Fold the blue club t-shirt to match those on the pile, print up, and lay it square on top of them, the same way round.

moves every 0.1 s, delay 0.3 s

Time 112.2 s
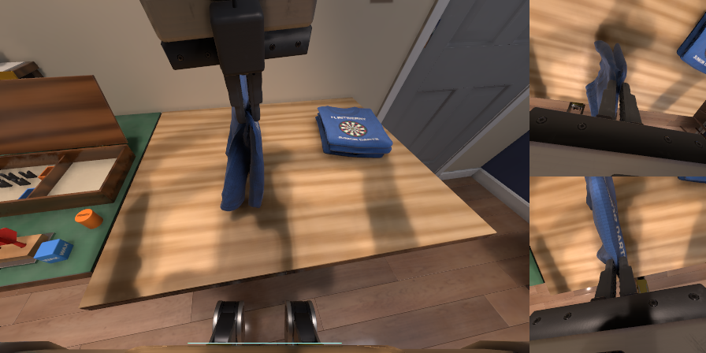C549 R496532302502596528599494514007e567487291 L492529335508600502599492514008e429499299 E500549

R502491513501494496500 L496495512500494496500
R503492514501493496500 L496493513501494497500
R503493516501493496500e499496497 L495493513501493497500
R504493516502492496500e500492493 L495492513502492496500
R504493515502491496500e501494495 L495492512502491495500
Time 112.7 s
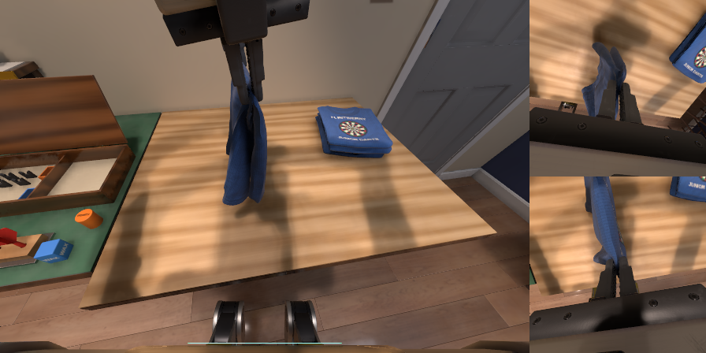C549 R497527308507595529597486522007e565486291 L490528339514599502597486522008e428500299 E500549

R505494515502491496500 L495493511502490495500
R506494515502491495500 L496495510502490495500
R508495514503489495500 L497496510502490495500
R508495514503489495500 L497495509503489495500
R509495515503488495500 L498495508503488495500
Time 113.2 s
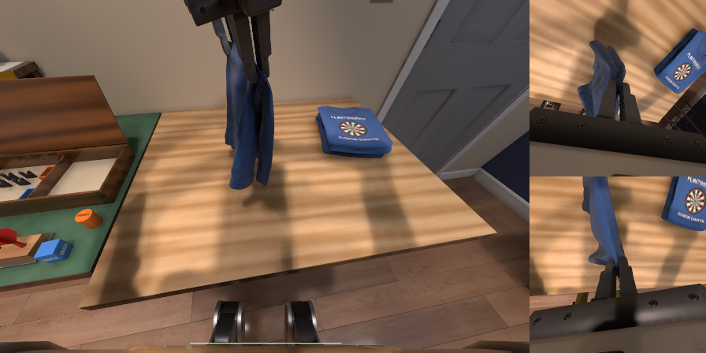C549 R500524316510594533590478536007e565484289 L487524346520598508590478537008e427500299 E500549

R510495515503488495500 L499495507503488495500
R512496515503488495500 L500496507503487495500
R512497515504487495500 L500496506504487496500e493496495
R512497515504487496500 L500496506504487496500e493495495
R512496515504486496500 L501496506504487496500
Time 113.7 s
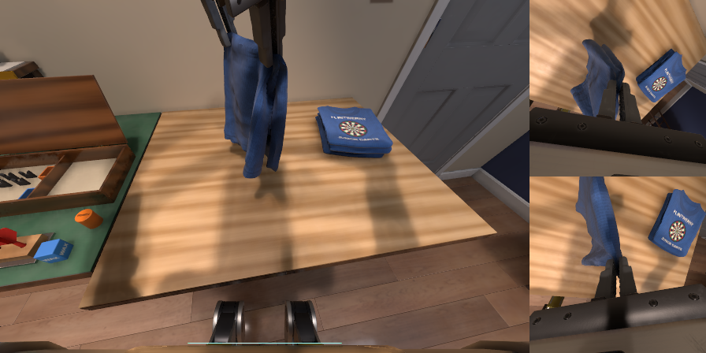C549 R505521324511591540578467553007e568485289 L487522351527595518578468554008e423500298 E500549

R512497516504486496500 L502498506504486496500
R512498517504486496500 L502498505504486496500
R511498518505486497500 L501498505504486496500
R511498518505486497500 L501498505505486497500
R510498518505486497500 L502499505505486497500
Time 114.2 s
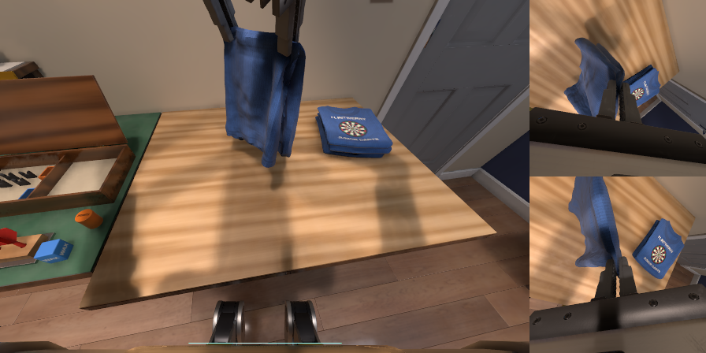C549 R511520332507587549559457568007e576487289 L487520354528591532559458569008e420499296 E500549

R510498518505487497500 L502499505505486498500
R509499518504487498500 L503499505504487498500
R509499518504486498500 L504498504504487498500e504492497
R508499518505487499500 L503499504505487498500
R508499517505487499500 L503499503505487499500
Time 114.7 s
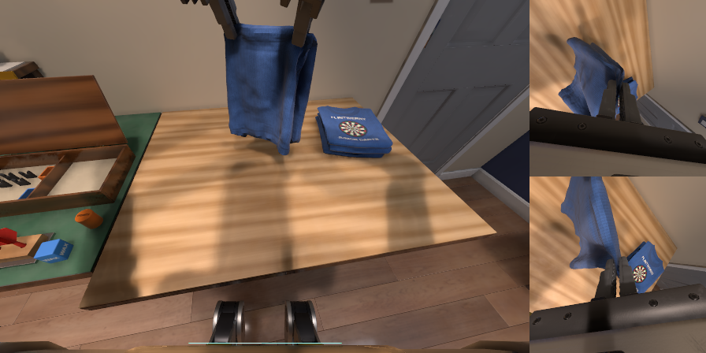C549 R517519342498582557538448577007e584492289 L488519356522586546538449577008e419498295 E500549

R507499516504487499500 L503499503504488499500
R507499516504488499500 L504499503504488499500
R506499515504489499500 L504500503504488499500
R506499515504489500500 L504499503503489500500
R506500514503490500500 L505499502503490500500
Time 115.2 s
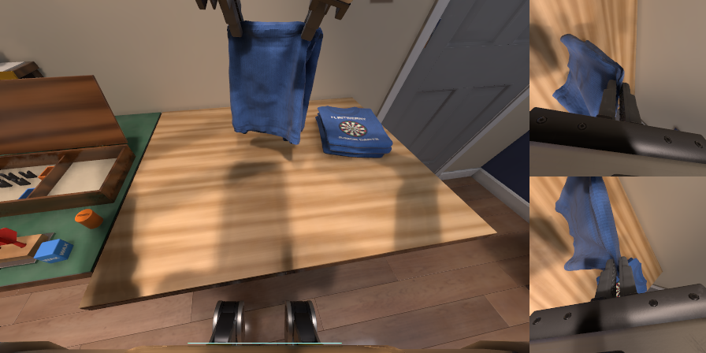C549 R522518351485578561517442579006e591497288 L490519358513581557517441579007e422494294 E500549

R505500513503491500500 L505500502503490500500
R504500512503491500500 L504500502503491500500
R504499511503491500500 L503499502503492500500
R504500510503492500500 L503499502502492500500
R503500509502493500500 L504500501502493500500
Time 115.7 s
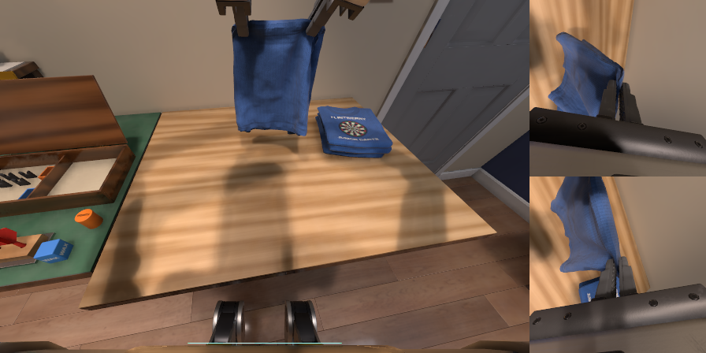C549 R525518360473574562500436577006e596503288 L493519360500577564500436577007e429491295 E500549

R502500508502494500500 L503500501502494500500
R502499506502495500500 L503500501502495500500
R501499503 L501500500501497500500
hold
L500500500
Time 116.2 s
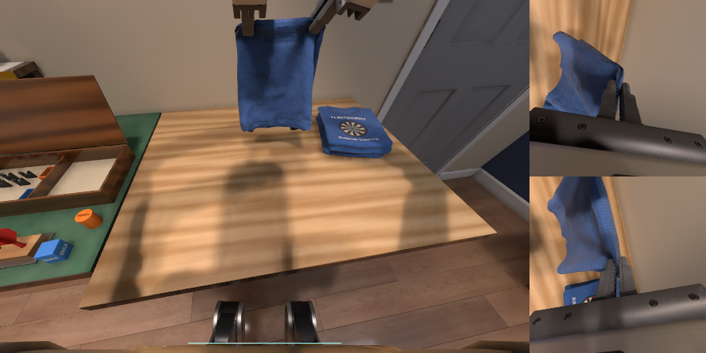C549 R526518364466572561491433574006e597506289 L494519361492575566492434574007e433490295 E500549

hold
hold
hold
R500500500
hold
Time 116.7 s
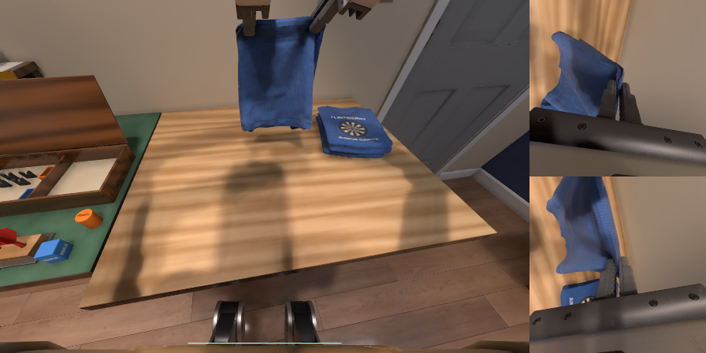C549 R527518365465571561490433574006e597507289 L495519361491574566490433574007e434490295 E500549

hold
hold
hold
hold
hold
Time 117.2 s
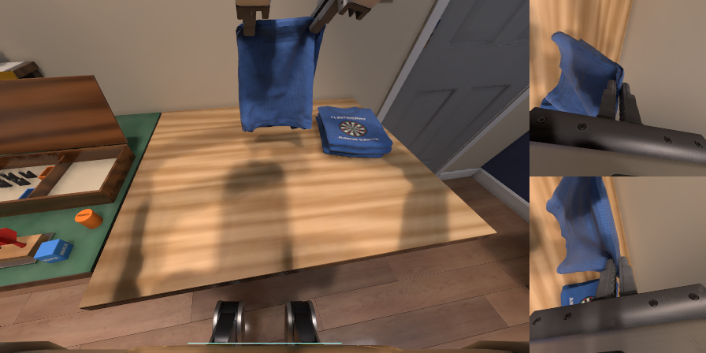C549 R527518365465571561490433574006e597507289 L495519361491574566490433574007e435490295 E500549

hold
B494500500
B482500500
B468500500
B455500500
B446500499
B441500499
L500499499 B440500500
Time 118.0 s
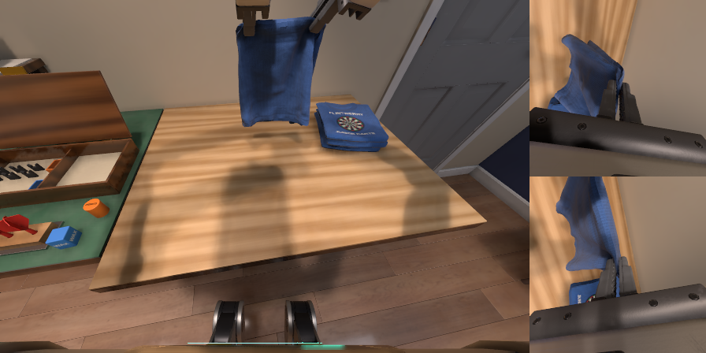C549 R527518365465572560490433574006e597507289 L495519361491575566490433574007e435490295 E500549

Le501496498 B444500500
B452500500
B463500499
B476500500
B490500499
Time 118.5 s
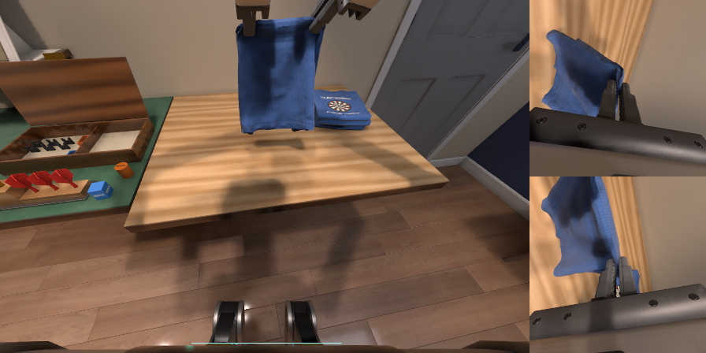C549 R527518365465571561490433573006e597507289 L494518361491574566490433574007e435489295 E500549

B499500495
B502500485
B501500474
R501499499 L501499499 B500500464
B500500454
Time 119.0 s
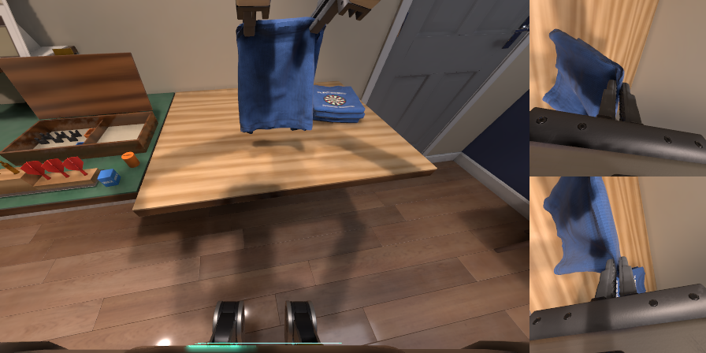C549 R527518365465572561490433574006e597507289 L495519361491574566490433574007e434489294 E500549

R501500500 L501500500 B500500446
R502500500 B499500438
B499500432
L501499499 B500500426
B500500423
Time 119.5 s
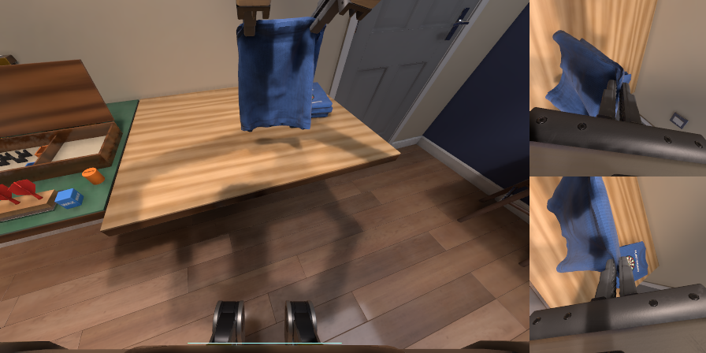C549 R527518365465572561490433574006e596507291 L495519361491575566490433574007e433489293 E500549

B500500421
B500500420
L500500500 B500500420
B500500423
B500500427
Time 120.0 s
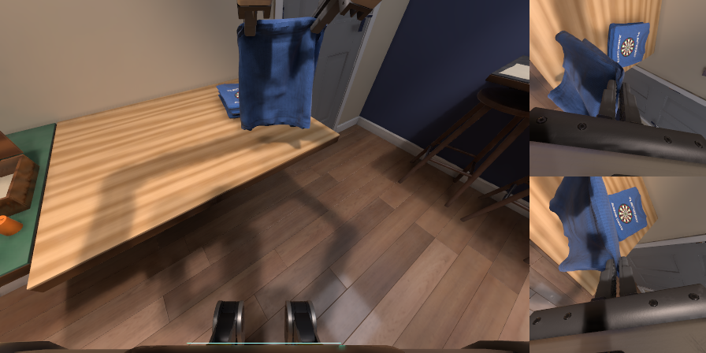C549 R527518365465571561490433574006e596507292 L495519361491575566490433574007e433489292 E500549

B500500432
B500500438
B500500446
L499500500 B500500454
R499500500 B500500464
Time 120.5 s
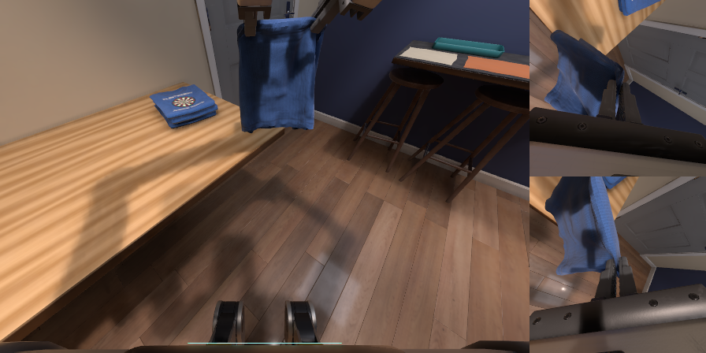C549 R527518365465571561490433573006e596507291 L495519361491574566490433574007e433489293 E500549

B500500474
L499500500 B500500485
R498500500 L498500500 B501500496
B505500508
B513500520
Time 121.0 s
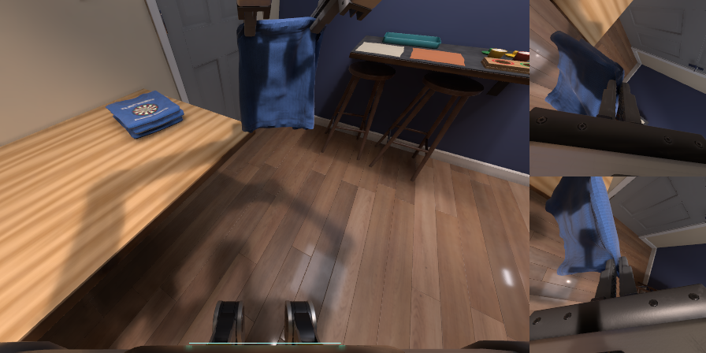C549 R527518365465571561490433573006e598507289 L495519361491574566490433574007e435489295 E500549

B522501533
R499501502 L499501501 B530501544
L498500501 B537502554
B543502563
R499500501 L499500501 B547503570
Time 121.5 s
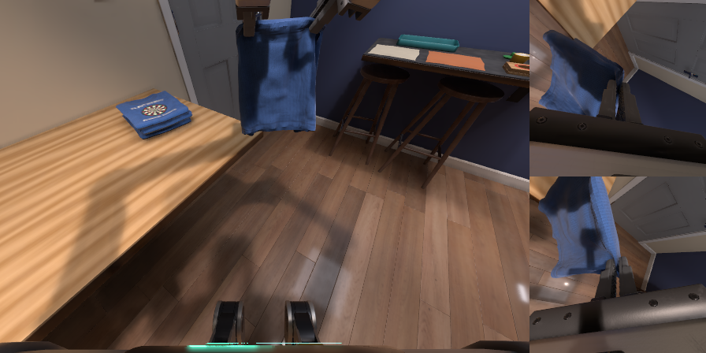C549 R526518365465571561490433573006e598507286 L494519361491574566490433574007e436489294 E500549

B550503574
R498500500 B551504577
L499500500 B551504577
B550504575
B548503571
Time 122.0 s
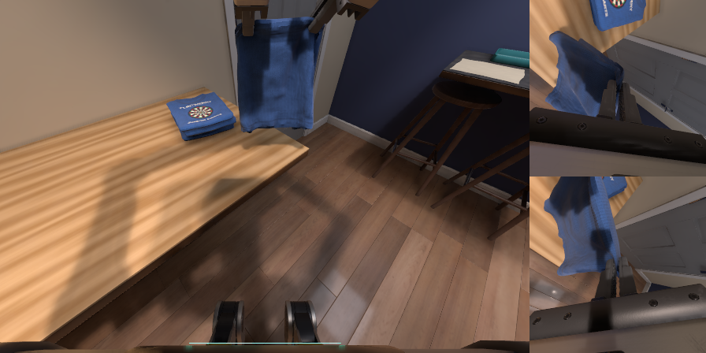C549 R526518365465572560490433574006e597507289 L494519361491574566490433574007e434489294 E500549

B543503565
B538502557
R501499498 B531501547
L501499499 B524501536
R502499499 L502499499 B516501524
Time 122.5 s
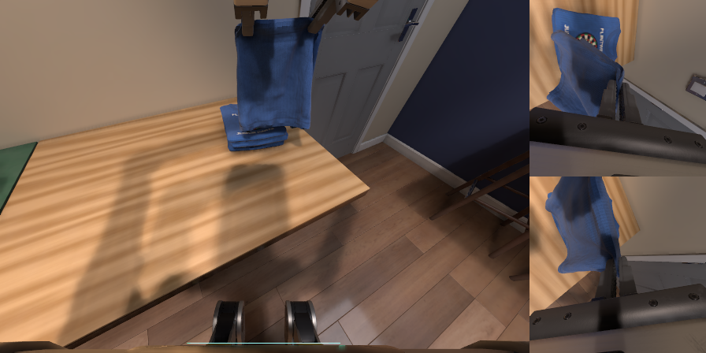C549 R526518365465572560490433574006e598507285 L494519361491575566490433574007e436489293 E500549

B508500512
R502499499 L502500499
hold
hold
hold
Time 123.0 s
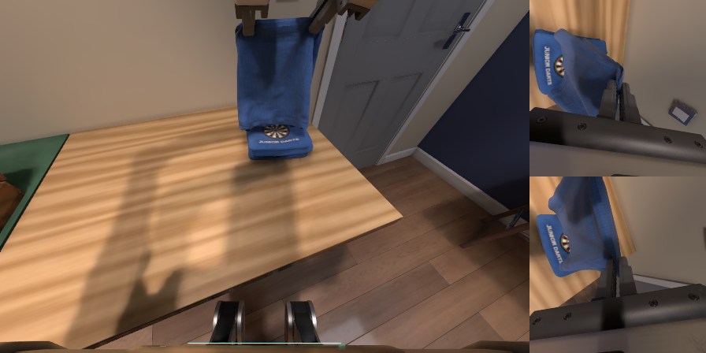C549 R526518365465572560490433574006e597507289 L494519361492575566490433574007e434489294 E500549

hold
hold
hold
hold
hold
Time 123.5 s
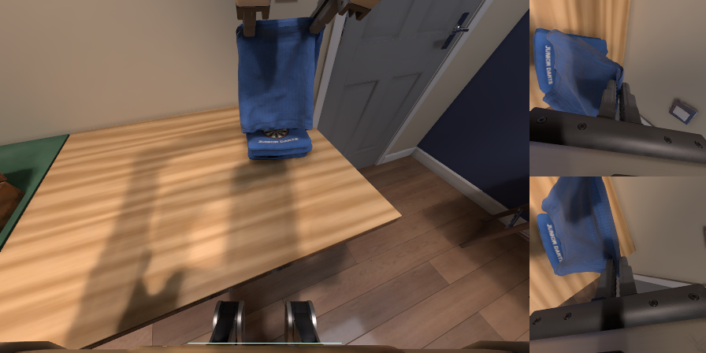C549 R527518365465571561490433574006e597507289 L495519361491574566490433574007e435489295 E500549

hold
hold
hold
hold
hold
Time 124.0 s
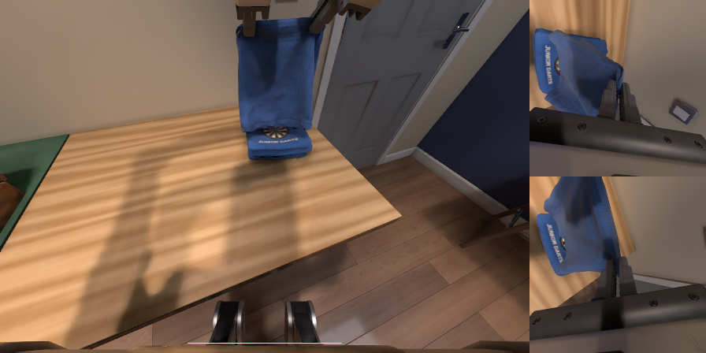C549 R527518365465571561490433574006e597507289 L495519361491574566490433574007e435489295 E500549

hold
hold
hold
hold
hold
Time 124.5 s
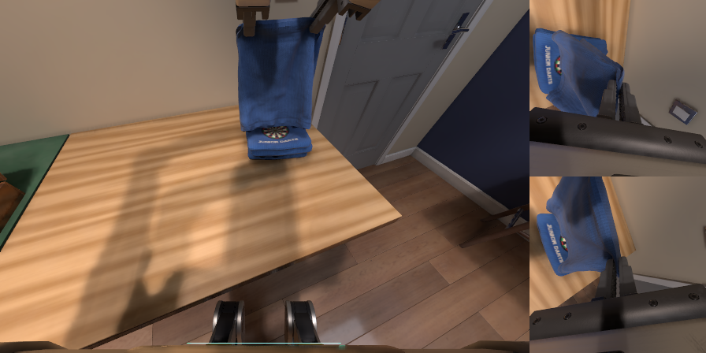C549 R527518365465571561490433574006e597507289 L495519361491574566490433574007e435489295 E500549

hold
hold
hold
hold
hold
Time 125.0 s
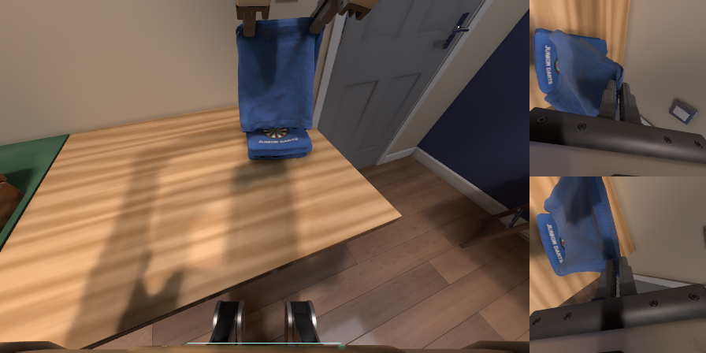C549 R527518365465571561490433574006e597507289 L495519361491574566490433574007e435489295 E500549

L500500501
R500500504501500500500 L500500504501500500500
R499501509502500501500 L500500509502500500500
R499501515503500501500 L499500515503500501500
R499500519504500501500 L499501519504501501500
R498500524505500501500 L498501523505501500500
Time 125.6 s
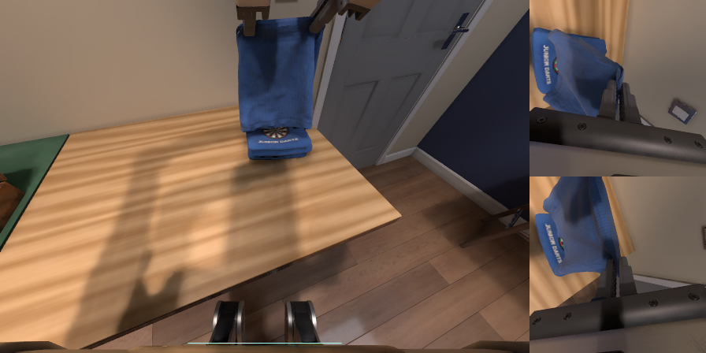C549 R527518366465571561491432573006e597507289 L495519362491574567490433573007e435490295 E500549

R498501527505500500500 L497501527506500500500
R498501530505500500500 L498500531506500501500
R497501532506500501500 L498500533506500501500
R496501534506500501500 L496501534506500501500e512508505
R496502535506500501500 L495502534506500501500e513508505
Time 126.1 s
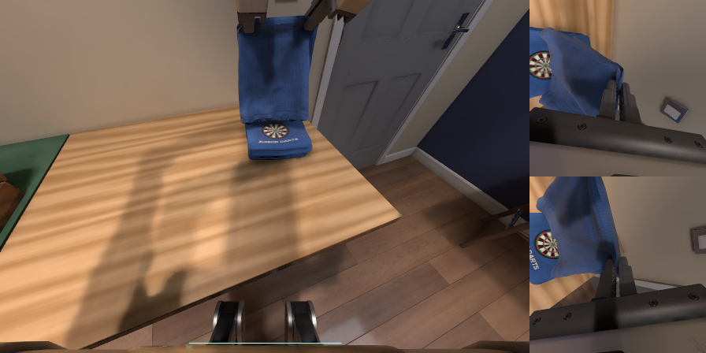C549 R526519378464566566491427568006e593509293 L494519374491568573492426567007e437493297 E500549

R495502534506501501500 L495503534506500500500e514510507
R496504533506501501500 L496504533505500500500
R496504531505500500500 L496504530504500501500
R497504528504500500500 L496504527504500501500
R496503524503500501500 L497503524504500500500
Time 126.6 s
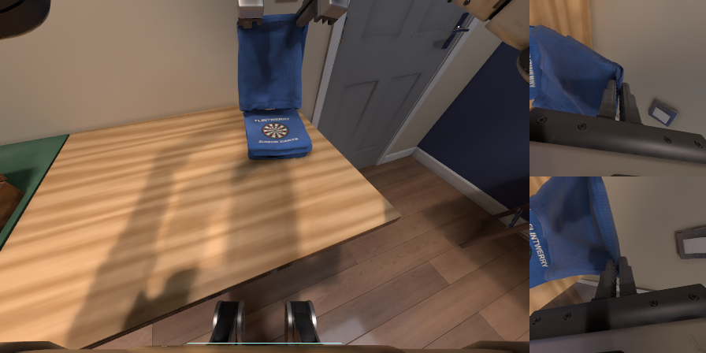C549 R524520396463558573493420560006e583512299 L492520393490560579493420560007e444498300 E500549

R497503520503500501500 L497503520503500500500
R498503515 L498502515502500500500
R499501511502500500500 L499502511502500500500
R499500506 L500501506
L500500502
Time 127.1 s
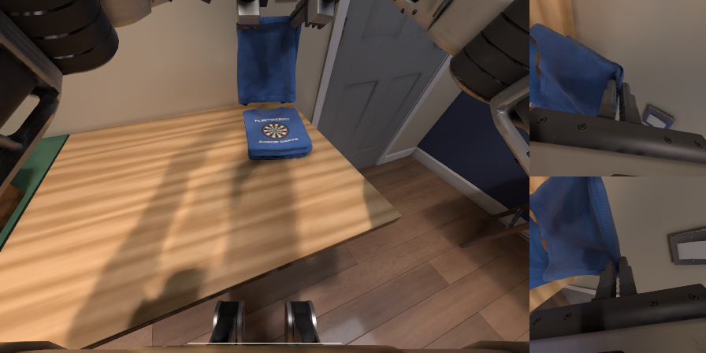C549 R522522410463553576494417555006e569514303 L490523406490556583493417555007e454505303 E500549

hold
hold
hold
hold
hold
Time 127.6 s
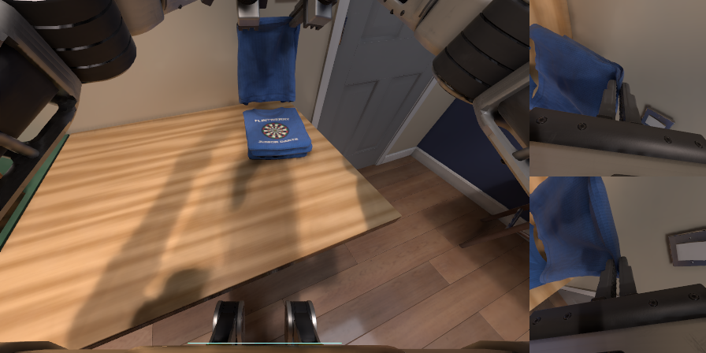C549 R522522412462552577493416554006e564515304 L490523408490554583493416554007e457507303 E500549

hold
hold
hold
hold
hold
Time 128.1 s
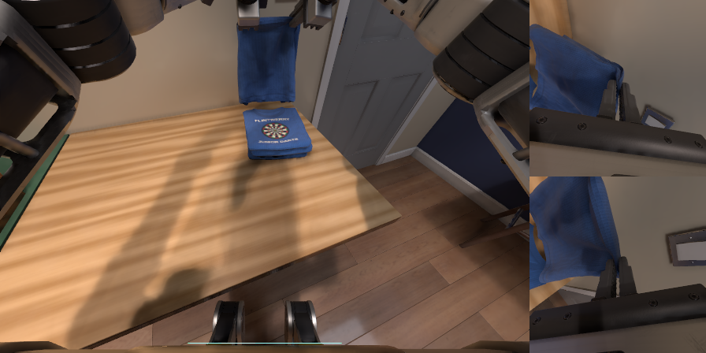C549 R522522412462552577493416554006e564515304 L490523408490554583493416554007e457507303 E500549

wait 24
R501505499 L501505499
R503510498 L502511498
R504514497 L502514497
R503514496 L503513496
R502513494 L502513494
R502513492 L501513492
R502512488 L502512489
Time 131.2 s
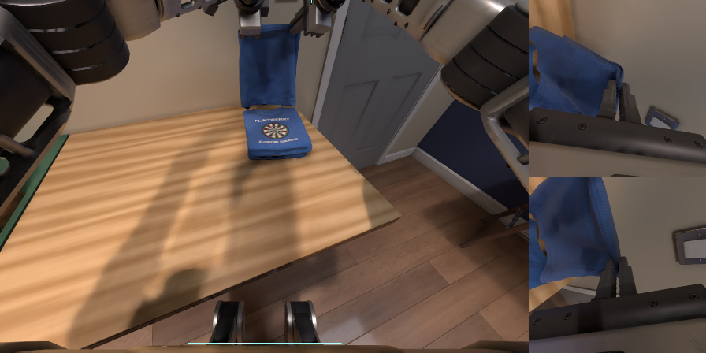C549 R523527411463552577494416554006e568517304 L491527407490554583493416554007e455508303 E500549

R502510485 L502510485e486493499
R503509483 L503509482
R502509481 L502509481
R502510481 L502510482
R502511483 L502510483
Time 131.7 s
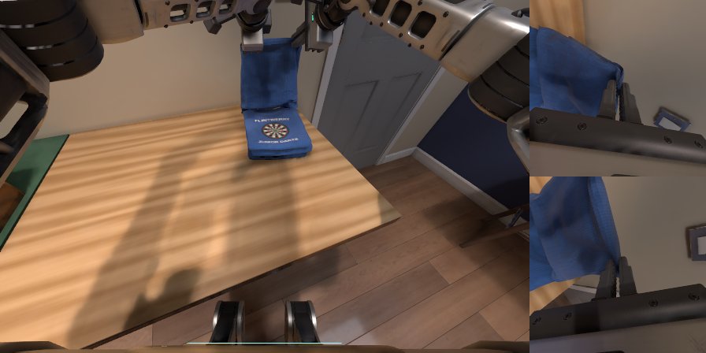C549 R524533405463552577494416554006e579520302 L492534401490554583493416554007e448507304 E500549

R502510484499500500500 L502510484
R502510485 L502510486499500500500
R502510487 L502510487
R502509488499500500500 L502509488499500500500
R501508489 L501508489
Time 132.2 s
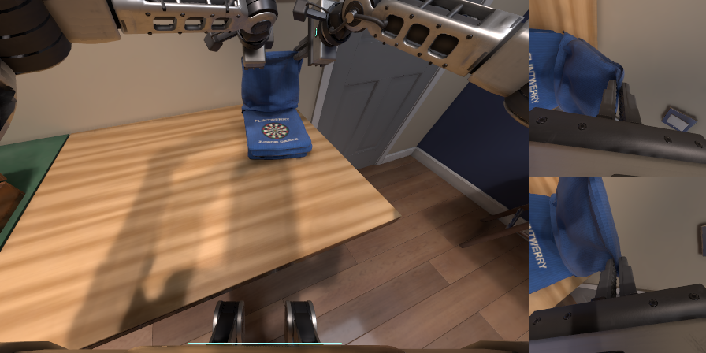C549 R525539395463553576494416554006e591522297 L493540391490555583493416554007e440505303 E500549

R501507491 L501507491499500500500
R501504495 L501504495
hold
hold
R500500500 L500500500
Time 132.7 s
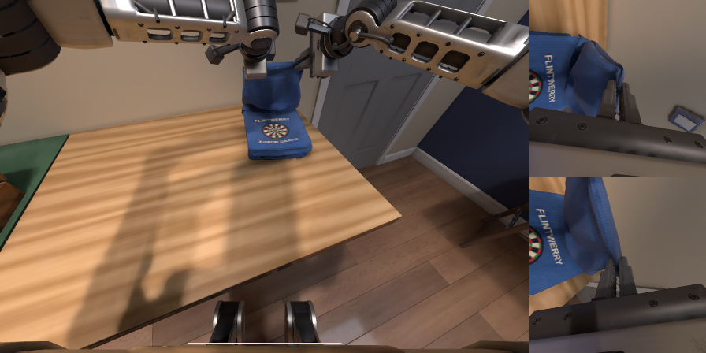C549 R526543390463553576494417555006e594524295 L494543386490556582494417555007e438505303 E500549

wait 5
R500497497 L500497497
R501494494 L501494494e499493497
R501491492 L501491491e499490496
R502490491e505491496 L501490490
R501489489 L501489490
R501489489 L501490490
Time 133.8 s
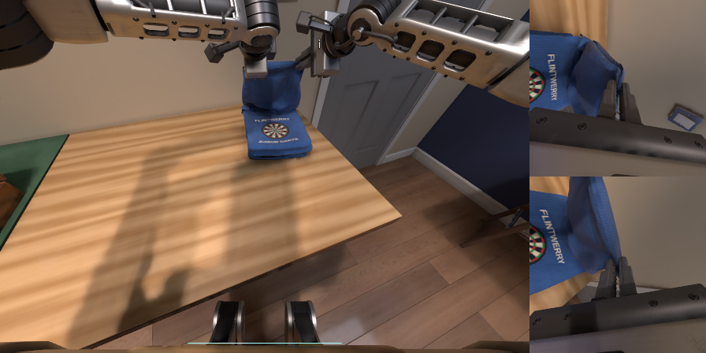C549 R526541388463553576494417555006e596523294 L494542384490556582493417555007e438504302 E500549

R501490491 L502491491
R501493493 L501493493
L501496496
R500499499
hold
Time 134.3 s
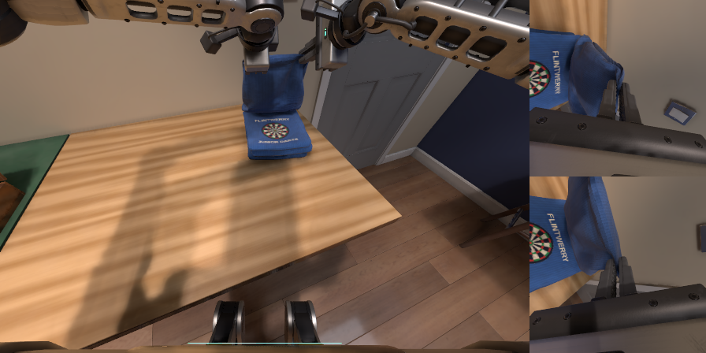C549 R527536383463553576494417555006e598520292 L495537379490556582494417555007e437500301 E500549

hold
hold
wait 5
R501503496 L500504496
R501507492 L501508493
R502510490 L501510490
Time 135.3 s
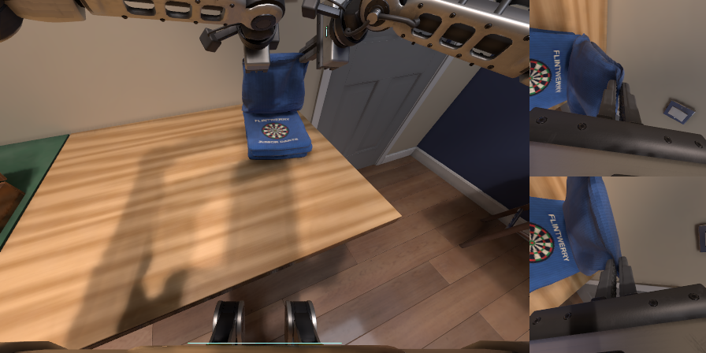C549 R527536382463553576494417555006e599519292 L495536378490556582494417556007e436499300 E500549

R501512489 L501511489
R501513488 L501513488
R502514487 L502514487
R502515486 L502515485
R502516485 L502517485
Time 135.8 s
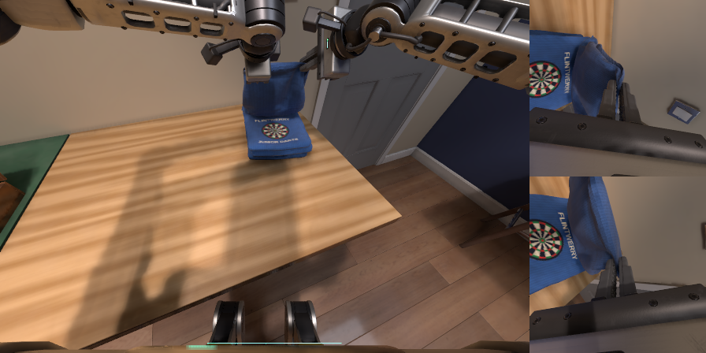C549 R527540378463553576494417555006e602521290 L495541374490556582494417555007e435500300 E500549

R502517484 L502518485
R502518484 L502518484501500500500
R502519484501500500500 L502518484e502502501
R502519484 L502519484501500500500
R503520484501500500500 L503519484
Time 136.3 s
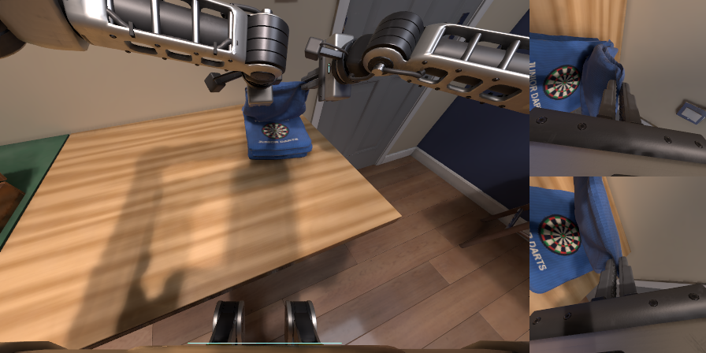C549 R528549370463553576494417555006e607525286 L496550366490556583494417555007e434502301 E500549

R502520485 L503520485501500500500
R502519486501500500500 L502519487
R501519487 L501519487501500500500
R502518488501500500500 L501518488
R501517489e504505495 L502517489
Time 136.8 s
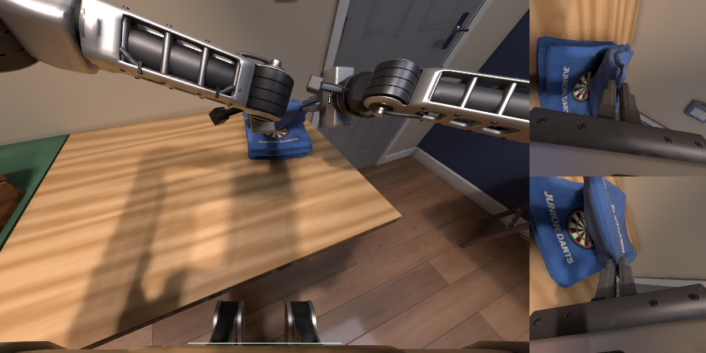C549 R529559361463552577494416554006e611531282 L497560357490554584494416553007e436505303 E500549

R501516490e503503496 L502516490
R501514492e503506496 L501514491
R501513493 L501513493
R501510494 L501511495
R501506496 L500506496
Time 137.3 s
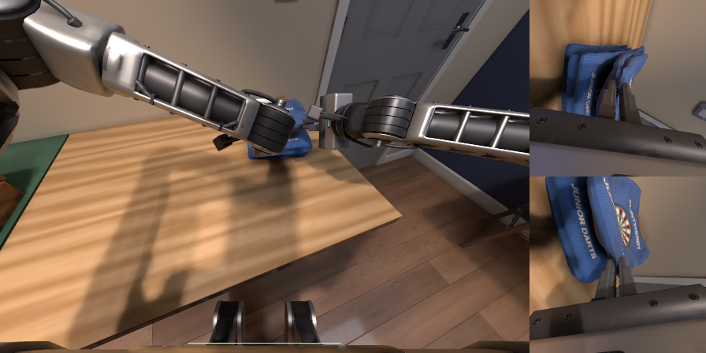C549 R530568355463551578494415552006e614535279 L498569351490553584494415553007e438509304 E500549

hold
L500500500
hold
hold
hold
hold
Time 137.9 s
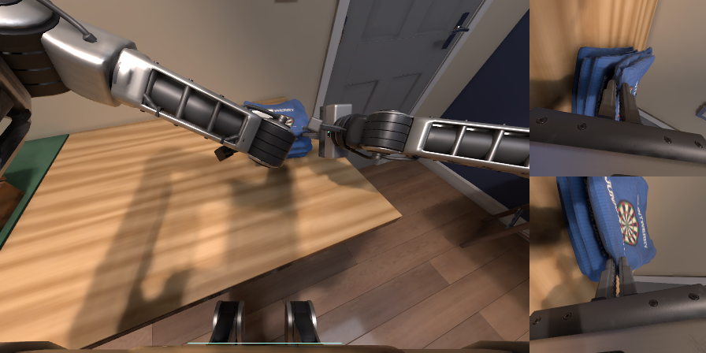C549 R530572353463551578494415553006e615538277 L498573349490553584494415553007e439512305 E500549

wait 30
R500504499 L500504499e504499500
R500508498 L500508498
R500510498 L501509498
R500510498 L500510498
R500509498 L500509498
R500506498 L500507498
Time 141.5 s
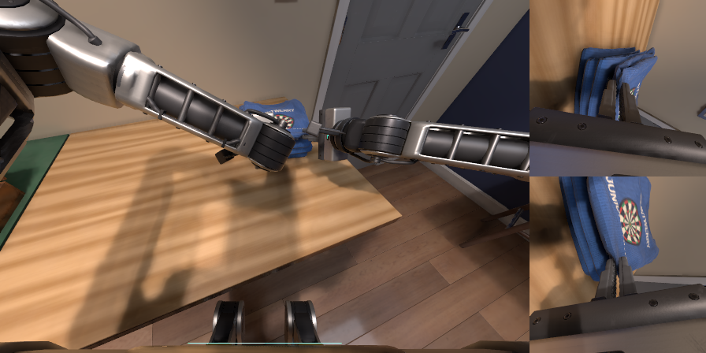C549 R530574353463551578494415553006e615539277 L498575349490553584494415553007e440512305 E500549

R500503499 L500504499
R500502500
hold
R500501500
hold
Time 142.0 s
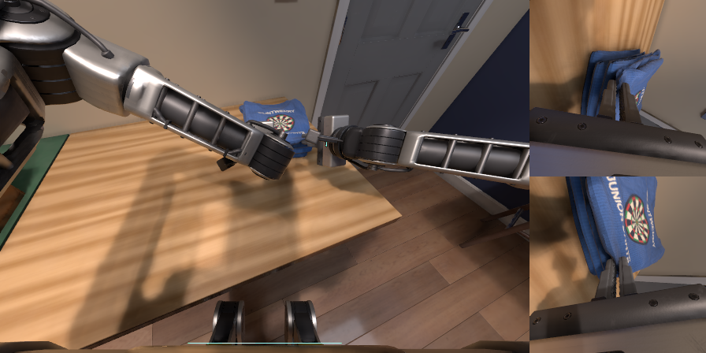C549 R530578352463551578494415552006e615541277 L498578348490553584494415553007e441514306 E500549

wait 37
R500501499 L500501499
R501501497 L501501497
R501500496 L501501496
R500500497499500500500 L501500497499500500500
R500500498498500499500 L500500498
L500500499499500500500
hold
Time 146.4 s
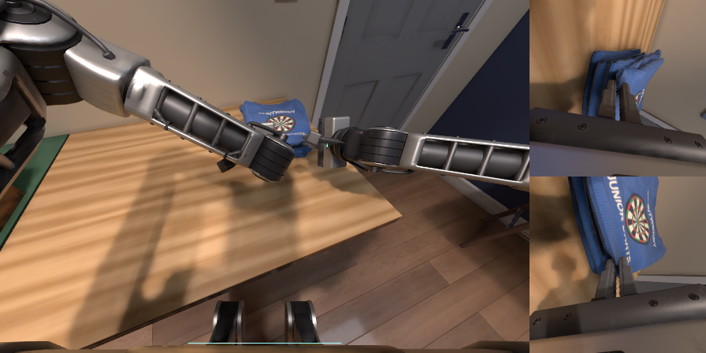C549 R531578351463551578494415552006e615541276 L499578347490553584494415553007e441514306 E500549

hold
hold
R499497501500500500514 L500497502500500500513
R499494503500500500528 L499494503499500500527
R500493504499500500500 L499493504
R500493504498500500509 L499493504498500500509
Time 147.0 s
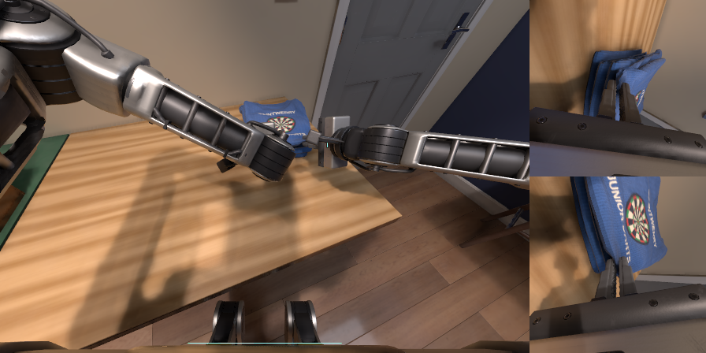C549 R531578350463552577493416554006e615541276 L499578347490554584494416554007e441514306 E500549

R500494503497500500500 L500494502498500500500
R500496501497500500504 L500496500498499499504
R500498497497500500500 L501498498497500499500
R501499494496500499500 L501499496496500500500
R501500493496500499500 L501500492495500500500
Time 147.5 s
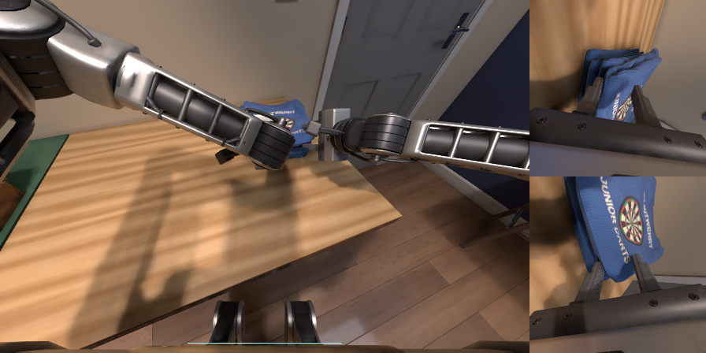C549 R530575352463554575493418556044e615538277 L498575348490556582494417556044e439512305 E500549

R502501492495500499500 L501501490495500499500
R502502490494500499500 L501502490494500499500
R501501488494500499500 L501502489493500499500
R501500488493500499500 L502500488493500499500
R501498489493500499500 L502498488493500499500
